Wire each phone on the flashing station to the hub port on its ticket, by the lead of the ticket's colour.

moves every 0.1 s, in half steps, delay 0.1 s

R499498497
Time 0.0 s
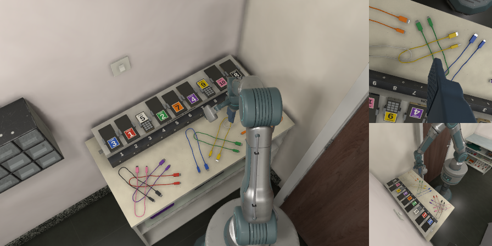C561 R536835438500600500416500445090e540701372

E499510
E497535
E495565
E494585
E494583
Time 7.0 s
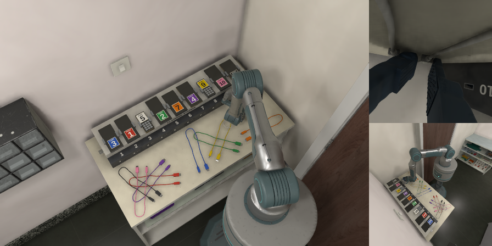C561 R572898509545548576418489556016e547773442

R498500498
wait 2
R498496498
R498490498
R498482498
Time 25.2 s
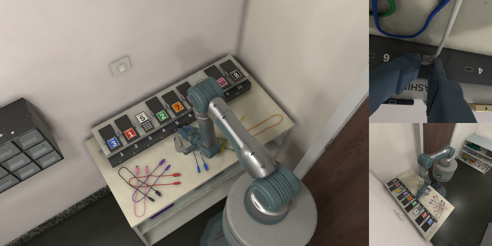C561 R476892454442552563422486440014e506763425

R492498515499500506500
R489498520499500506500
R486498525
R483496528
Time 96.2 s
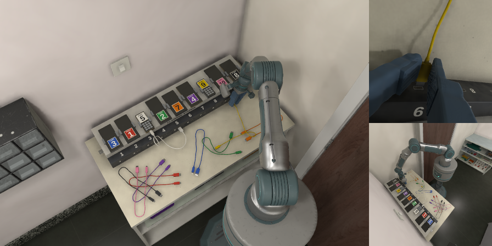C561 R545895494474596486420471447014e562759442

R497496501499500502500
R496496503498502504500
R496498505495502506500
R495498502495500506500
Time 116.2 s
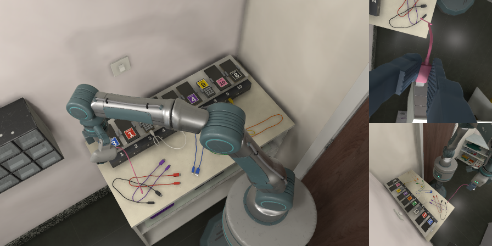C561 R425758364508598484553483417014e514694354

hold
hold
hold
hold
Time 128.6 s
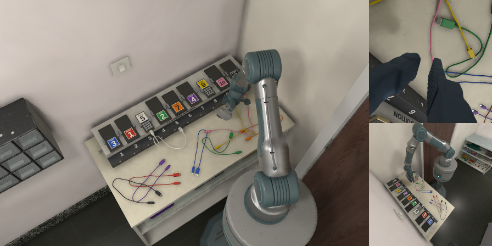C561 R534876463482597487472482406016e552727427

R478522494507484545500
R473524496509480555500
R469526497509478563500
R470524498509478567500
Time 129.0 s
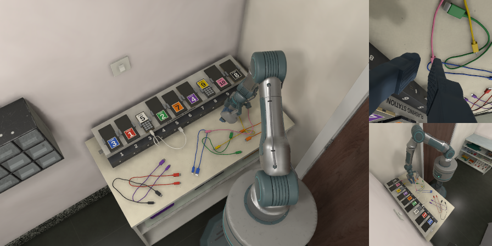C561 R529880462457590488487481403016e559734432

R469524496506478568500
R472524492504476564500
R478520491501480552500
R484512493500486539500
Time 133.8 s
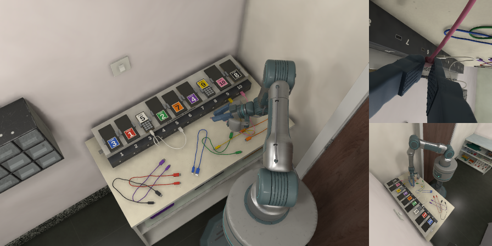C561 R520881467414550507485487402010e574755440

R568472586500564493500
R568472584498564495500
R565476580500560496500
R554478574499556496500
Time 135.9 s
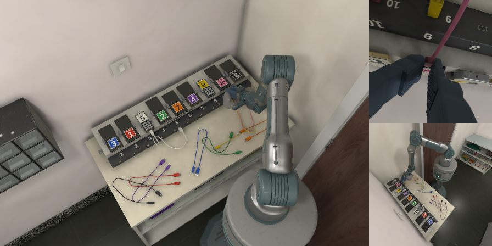C561 R538876503451558565417492445010e569745437

R501498504500500502500
R505496505
R502496502
R496496501
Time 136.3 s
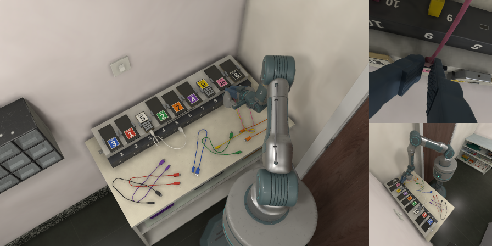C561 R538876504450558564418491444010e569746437

R493496503500502502500
R493496507499500504500
R492496511497500506500
R490496515497500508500
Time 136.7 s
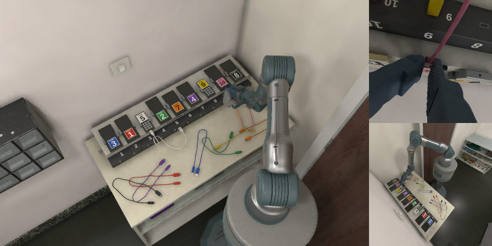C561 R538876505450558564417489445010e569746437

R488496519502500504500
R485496523506500498500
R485496522508500494500
R487494517509500493500
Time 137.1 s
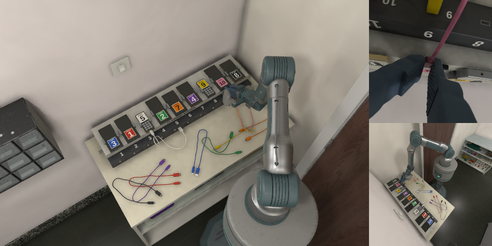C561 R537876505450559564417488445010e569746437

R488496517
R491498516506500499500
R494496509
R498496500
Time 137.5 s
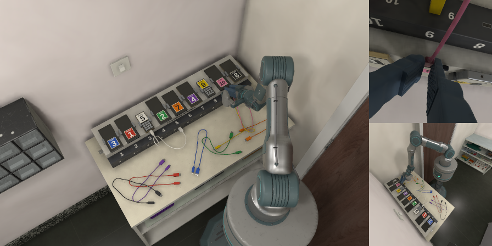C561 R537876505452559565417492445010e568746437

R501496496
R501496494
hold
hold
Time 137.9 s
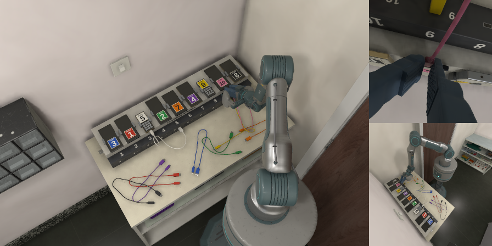C561 R537876505451558566417492445010e568746437

R501496494500500500510
R501496494500500500507
hold
hold
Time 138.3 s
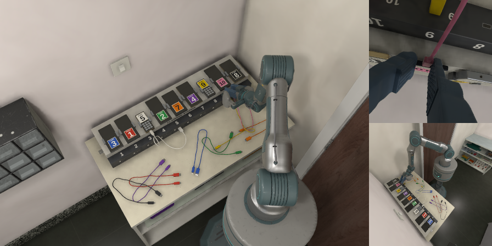C561 R538876505451558565417492445020e568746437

R499496498
hold
R501490494500500500503
R507480489498502501500
R504466474490502506500
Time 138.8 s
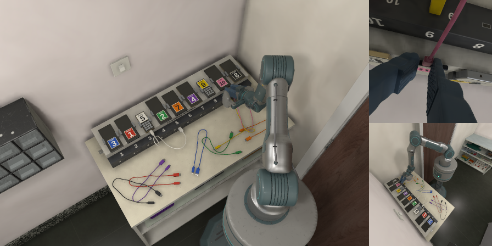C561 R538875505451558565417492445017e569745437

R494460450481500510500
R473464426472496515500
R449482410461494515500
R432496403458492512500
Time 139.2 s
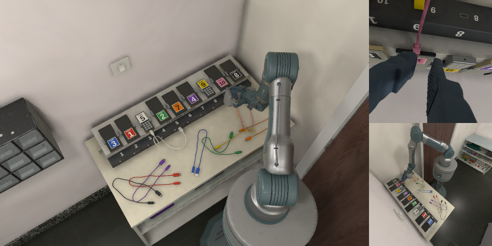C561 R537869496447562558418480447020e569736433

R427502398457490510500
R427504397458488506500
R430502398460486502500
R429502397462486497500
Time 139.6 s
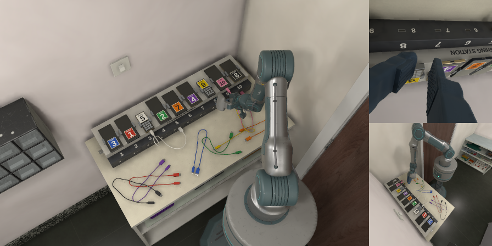C561 R523868476440572536423460451020e562729429

R430500398462486494500
R432502395466486491500
R431502397468484488500
R431502398471482484500
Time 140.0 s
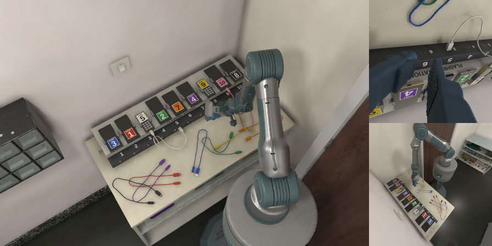C561 R509869456441580511425451456020e551724425

R433500399476482482500
R435500400481480479500
R436500400484480477500
R436500402489480477500
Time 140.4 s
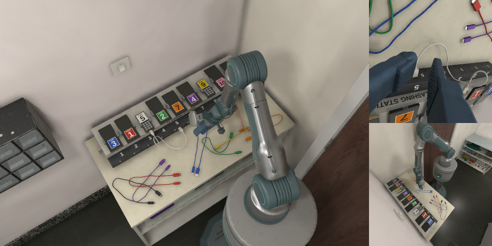C561 R495869436452587489424453455020e536720418

R436500403492478477500
R437500403497478480500
R436500405501478478500
R438500405505478480500
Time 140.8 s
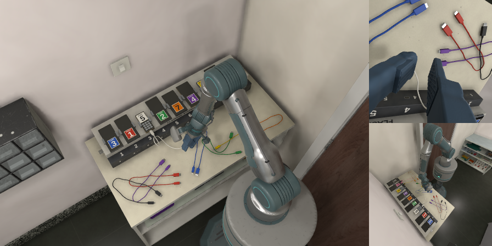C561 R482870416470593479424463446020e518718407

R437500407507478483500
R438498408510480488500
R436498410513482489500
R437498409513482493500
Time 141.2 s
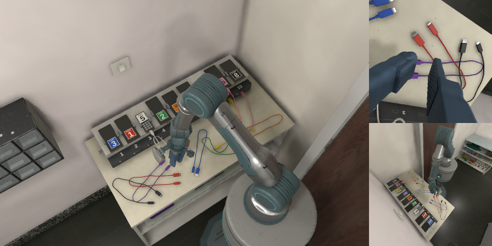C561 R469870397486597481430476433020e503716391

R437500411514482496500
R443514418513486498500
R452538433511492497500
R467560454509496495500
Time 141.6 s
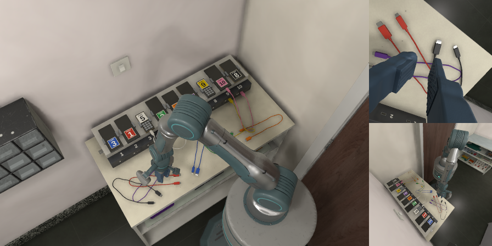C561 R455871379492599490438487422020e491717373

R484572479505502493500
R498566494502504496500
R504546502500504497500
R503524500
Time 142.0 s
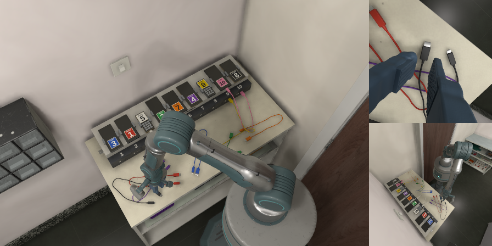C561 R451884373496600494438493422020e481729369

hold
hold
hold
R503498500
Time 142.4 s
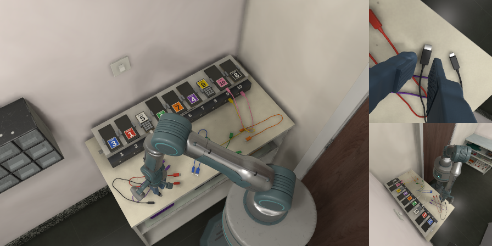C561 R451889373497600494437494422020e479732369

R503498500500492500500
R503498500500478500500
R502498499498460501500
R503498498497446500500
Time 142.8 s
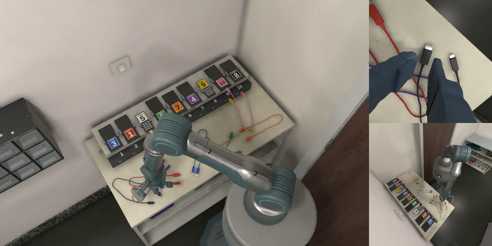C561 R451889373498600494446494416020e479732369

R504496500497438499500
R503496501497434499500
R503498501497432499500
R502498500498432498500
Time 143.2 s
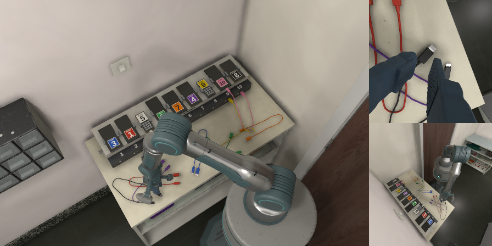C561 R451889373501600491488492401020e479733370

R502496500498432500500
R502496500498432500500
R504498501498432498500
R504498501499432496500
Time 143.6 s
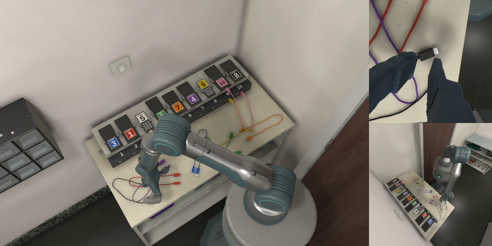C561 R451889373506599491536490407020e478734369

R502498501499432497500
R501496503501432498500
R503498502501432498500
R503498503500434497500
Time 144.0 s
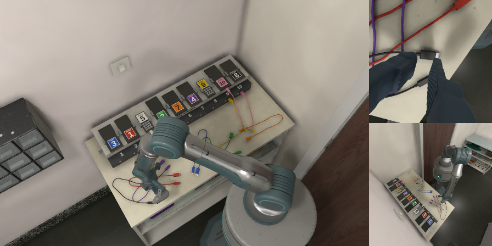C561 R451889374512599496576488435020e477735368

R501498502500434497500
R501496502501432497500
R503496501501432497500
R501496504503432497500
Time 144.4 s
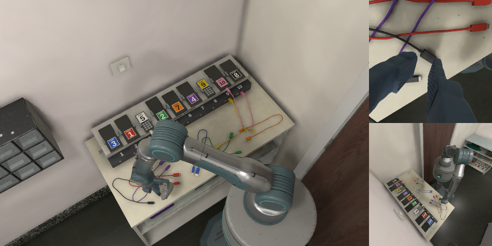C561 R451889374514599502597486479020e476735365

R501498504503432497500
R500498502502432498500
R500498502502434498500
R500496502502434498500
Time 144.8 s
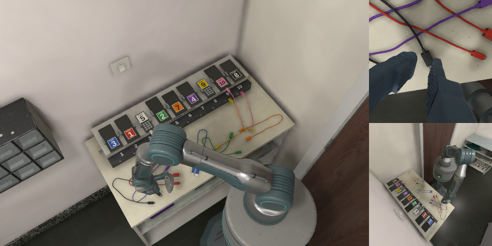C561 R450889375513599510595485527020e475735362

R499496502504434499500
R499496502504436500500
R499498502503444499500
R502498501502454501500
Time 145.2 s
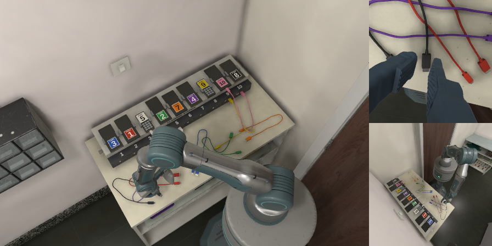C561 R450889375509598516576483563020e475734359

R502498501502470501500
R503496500500486500500
hold
hold
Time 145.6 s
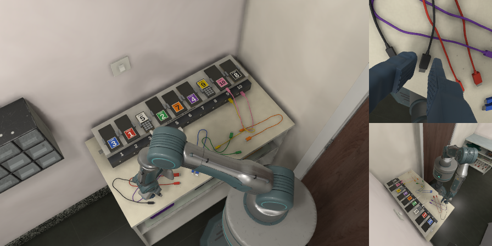C561 R449889376505598518559483579020e475734359

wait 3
R506498500
hold
hold
R503498500
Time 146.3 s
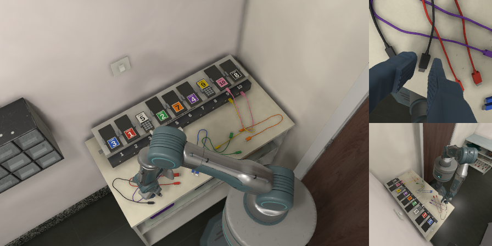C561 R450889376505598518559483579020e475734359

hold
R503500500
R504512502
R507528505
R509544508
R509550508
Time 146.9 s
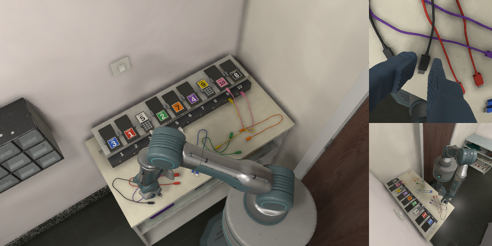C561 R450892376505598518559483579020e474736360

R507542505
R504528499
R503514497
R503508497
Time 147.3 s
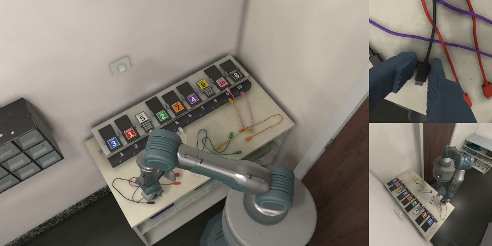C561 R451901378505598518559483579020e471744361

hold
R502506499501500502496
hold
R502506499500500500492
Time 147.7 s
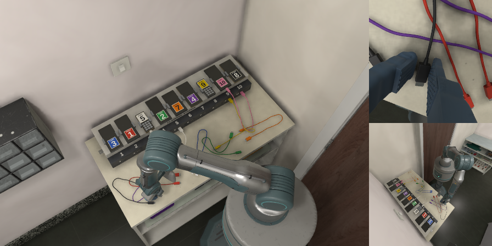C561 R451901377505598518559482579020e471745361

hold
hold
hold
R503506500501500502497
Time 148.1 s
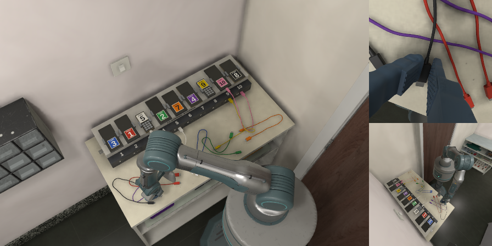C561 R451901377505598518559483579011e471745361

hold
hold
hold
hold
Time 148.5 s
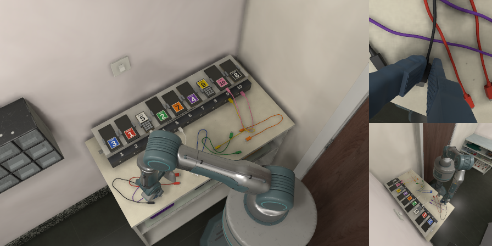C561 R451901377504598518559483579008e471744361

hold
R503504500
R503502500
R503494500
R503484500
R503474500
R504468499
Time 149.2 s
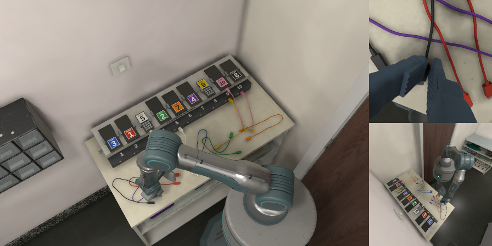C561 R451899377505598518559483579007e471743361

R503472500
hold
hold
hold
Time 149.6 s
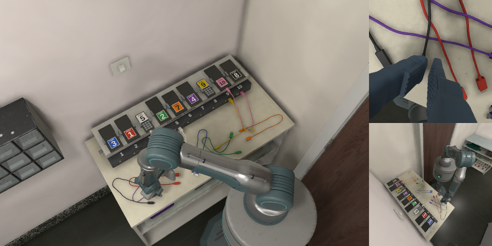C561 R451895377504598518559483579007e473739360

hold
R502484496500500500513
R500470494
R499464493
R500470494
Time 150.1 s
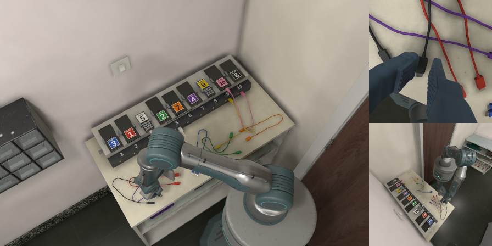C561 R450893377505598518559483579020e474737360

R500482497
R502492499
hold
hold
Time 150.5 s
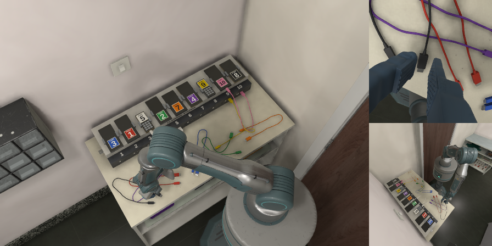C561 R450889376505598518559482579020e475734359

R503512500502496499500
R504528502502494499500
R505544503502492499500
R507548505503494500500
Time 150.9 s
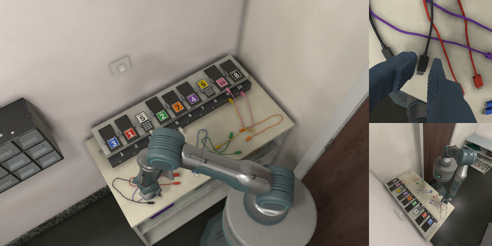C561 R450893376505598519557481580020e474736359

R508542504503496500500
R506530501
R502516499
R502508499
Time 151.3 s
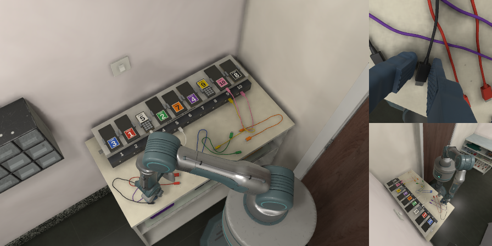C561 R451901377505598520555480581020e470744360

R500504497500500500496
hold
R500504497498500501492
R502504499500500503500
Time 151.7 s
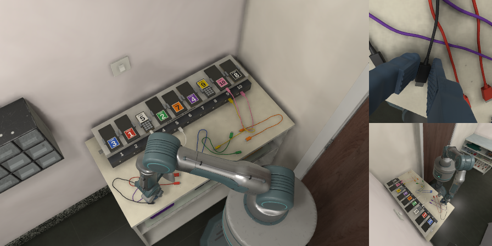C561 R451901377506598521554480581015e470745359

R502504499500500503493
hold
hold
hold
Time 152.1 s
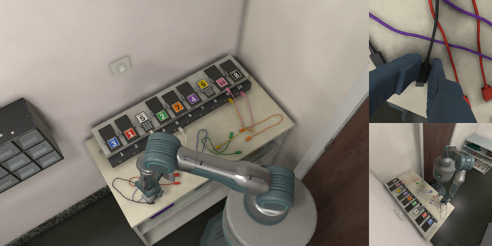C561 R451901377505598520554480581014e470745360

hold
R500502497
R500496497
R500486497
R502476499
R504468499
